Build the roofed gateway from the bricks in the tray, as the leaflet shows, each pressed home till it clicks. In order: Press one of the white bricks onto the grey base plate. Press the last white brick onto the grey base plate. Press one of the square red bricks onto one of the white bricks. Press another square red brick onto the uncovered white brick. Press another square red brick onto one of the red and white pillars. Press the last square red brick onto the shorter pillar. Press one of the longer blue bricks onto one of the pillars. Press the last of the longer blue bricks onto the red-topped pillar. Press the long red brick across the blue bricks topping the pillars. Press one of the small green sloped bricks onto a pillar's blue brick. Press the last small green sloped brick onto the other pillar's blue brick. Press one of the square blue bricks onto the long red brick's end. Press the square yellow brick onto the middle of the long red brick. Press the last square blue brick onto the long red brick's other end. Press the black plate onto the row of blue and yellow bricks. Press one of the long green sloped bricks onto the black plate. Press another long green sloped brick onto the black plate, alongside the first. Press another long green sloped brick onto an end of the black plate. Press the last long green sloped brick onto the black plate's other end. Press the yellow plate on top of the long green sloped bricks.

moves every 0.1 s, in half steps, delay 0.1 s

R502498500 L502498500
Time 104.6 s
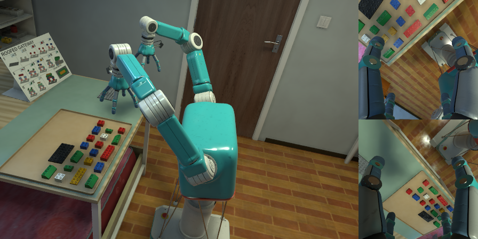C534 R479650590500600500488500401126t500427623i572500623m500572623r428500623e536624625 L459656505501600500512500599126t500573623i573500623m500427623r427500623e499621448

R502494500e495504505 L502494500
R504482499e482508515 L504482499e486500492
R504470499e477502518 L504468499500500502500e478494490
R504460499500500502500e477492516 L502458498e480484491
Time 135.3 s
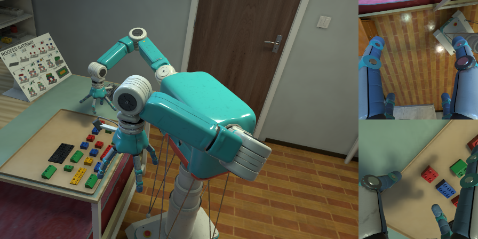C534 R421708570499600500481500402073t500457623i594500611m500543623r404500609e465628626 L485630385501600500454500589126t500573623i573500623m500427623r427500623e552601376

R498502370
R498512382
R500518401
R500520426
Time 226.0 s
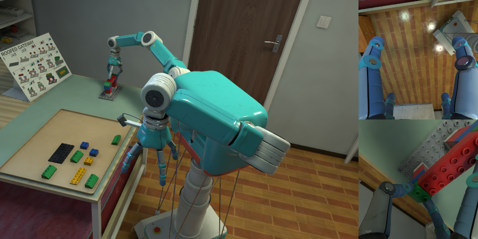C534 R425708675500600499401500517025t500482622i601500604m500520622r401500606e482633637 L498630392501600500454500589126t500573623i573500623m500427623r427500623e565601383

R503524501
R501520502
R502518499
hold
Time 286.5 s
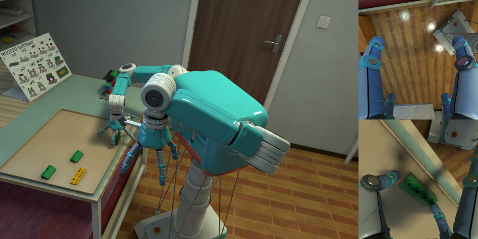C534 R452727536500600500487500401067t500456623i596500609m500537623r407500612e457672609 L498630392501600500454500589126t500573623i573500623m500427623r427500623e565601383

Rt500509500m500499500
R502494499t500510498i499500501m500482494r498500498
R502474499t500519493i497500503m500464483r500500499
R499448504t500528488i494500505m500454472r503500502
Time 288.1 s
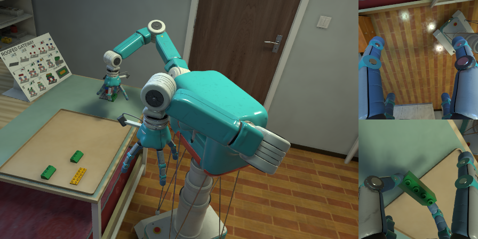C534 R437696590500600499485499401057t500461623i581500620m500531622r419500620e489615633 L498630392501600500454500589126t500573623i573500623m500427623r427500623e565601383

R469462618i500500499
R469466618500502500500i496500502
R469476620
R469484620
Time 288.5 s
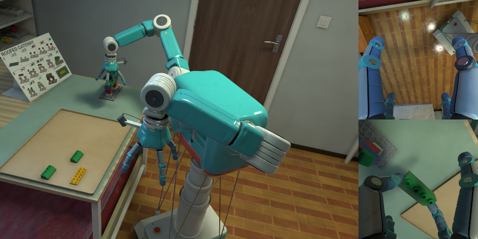C534 R430688616501600499484499401057t500461623i580500620m500531622r419500620e495608632 L498630392501600500454500589126t500573623i573500623m500427623r427500623e565601383

R467490621
R467496619
R470502610
R475508595
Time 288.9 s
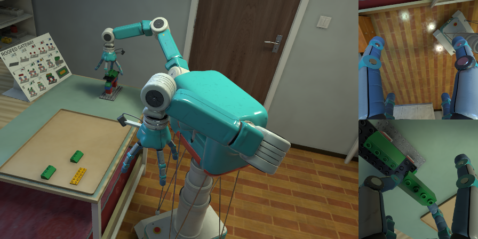C534 R422686642501600499484499401057t500461623i576500622m500531622r419500620e492614634 L498630392501600500454500589126t500573623i573500623m500427623r427500623e566601383

R481512574503502501500
R486514553
R493522530
R499532511
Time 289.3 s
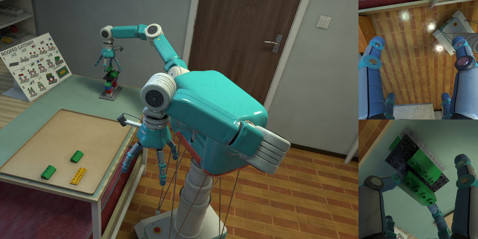C534 R418689658501600499483499401057t500461623i576500622m500531622r419500620e485623635 L498630392501600500454500589126t500573623i573500623m500427623r427500623e566601383

R501524502
R502512499
hold
hold
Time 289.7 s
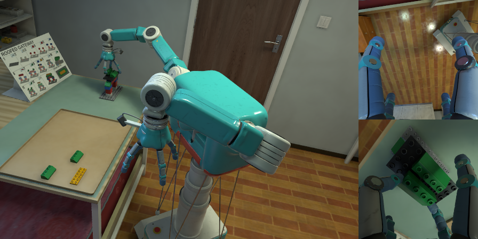C534 R417694659500600500483500401057t500461623i576500622m500531622r419500620e484626635 L498630392501600500454500589126t500573623i573500623m500427623r427500623e566601383

R500498500
R500498500
hold
hold
R508500499500498500500
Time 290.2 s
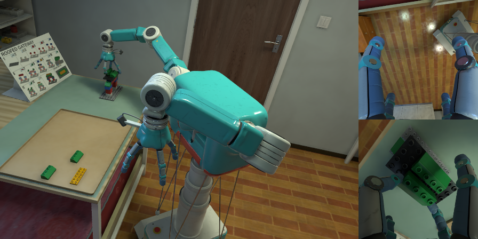C534 R417694659500600500483500401057t500461623i576500622m500531622r419500620e484626635 L498630392501600500454500589126t500573623i573500623m500427623r427500623e566601383

R513504500
R511504501500498500500
R504502501
R500502500
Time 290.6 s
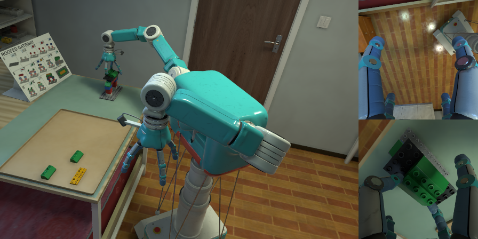C534 R419695659500600500484500401057t500461623i576500622m500531622r419500620e485624636 L498630392501600500454500589126t500573623i573500623m500427623r427500623e565601383

R500504500
R502508499
R503512501
R503518501
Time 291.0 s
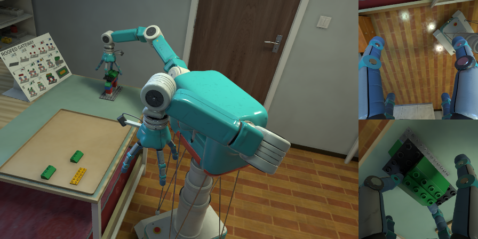C534 R419696659500600500484500401057t500461623i576500622m500531622r419500620e485624636 L498630392501600500454500589126t500573623i573500623m500427623r427500623e565601383

R503526501499500498500
R504532501
R503532501
R503524501
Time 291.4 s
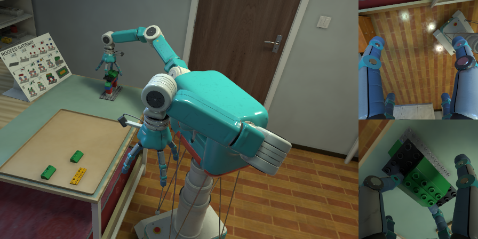C534 R419697659499600501484501401056t500462622i576500622m500532622r419500620e485625636 L499630392501600500454500589126t500573623i573500623m500427623r427500623e566601383

R502510499
R502506499
R502502499
hold
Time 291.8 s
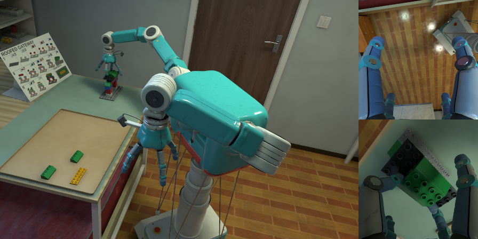C534 R419697659500600500484500401056t500462622i576500622m500532622r419500620e485625636 L498630392501600500454500589126t500573623i573500623m500427623r427500623e566601383

hold
R502502499t500524492i499500500m500466484r497500498
R502500499t500509499i499500500m500487497r499500499
R503496501t500499500i501500500m500501500r499500500
R501490502t500498500i501500500m500502500r499500500
R499476504t500497500m500503500
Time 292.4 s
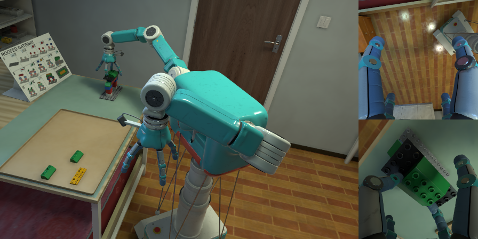C534 R419697659501600500484500401059t500460623i576500622m500533623r421500621e485625636 L498630392501600500454500589126t500573623i573500623m500427623r427500623e565601383

R498462505499502503500t500497500m500503500
R499470504t500490500i509500495m500515500r494500496
Rt500493500i514500491m500514500r489500493
Rt500496500i514500491r490500494
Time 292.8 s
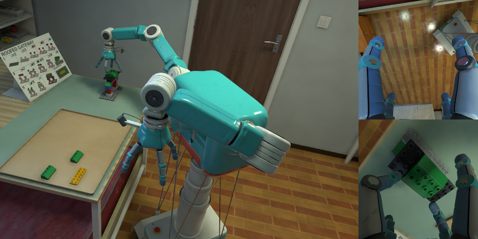C534 R419691660500600499483499401070t500455623i578500621m500538623r420500621e485623635 L498630392501600500454500589126t500573623i573500623m500427623r427500623e565601383

Ri511500492m500504500r488500491
Rt500511500i507500494m500491500r495500496
Rt500521500m500487500
Rm500487500
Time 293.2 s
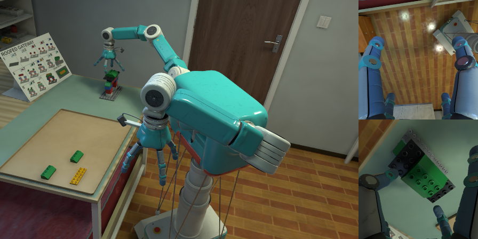C534 R419691660500600499483499401080t500453623i592500611m500547623r408500613e485623635 L498630392501600500454500589126t500573623i573500623m500427623r427500623e565601383

Rt500511500m500488500
Ri501500500m500490500
hold
hold
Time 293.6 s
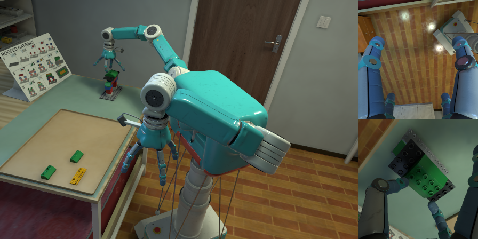C534 R419691660500600499483499401047t500471623i595500609m500532623r409500613e485623635 L498630392501600500454500589126t500573623i573500623m500427623r427500623e565601383

hold
hold
hold
R501504502
R503512501502502499500
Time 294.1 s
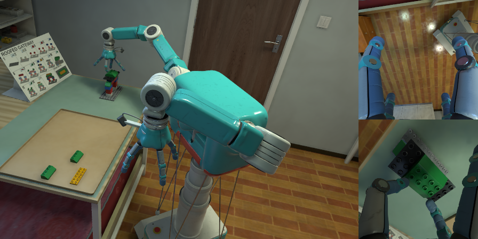C534 R419691660500600499483499401043t500472623i595500610m500528623r409500613e485623635 L498630392501600500454500589126t500573623i573500623m500427623r427500623e565601383

R503520501
R503522501
R503526501m500501500
R503532501m500502501
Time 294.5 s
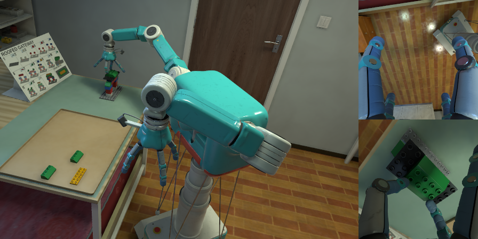C534 R419694660499600500482500402042t500472623i595500610m500528622r409500613e485624636 L499630392501600500454500589126t500573623i573500623m500427623r427500623e566601383

R503536501m500502502
R503536501t500500502m500500503
R503526501m500497502
R503516501t500500503m500495502
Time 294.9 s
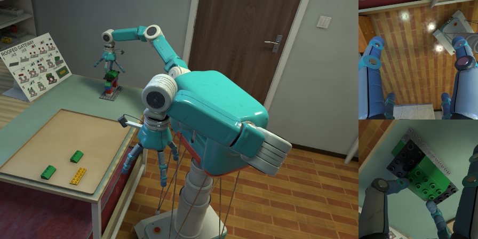C534 R419694660499600501482501402043t500472623i595500610m500528622r409500613e485624636 L499630392501600500454500589126t500573623i573500623m500427623r427500623e566601383

R503506501m500495502
R503498501
R500492500t500499498m500503500
R501486502t500498495m500507498
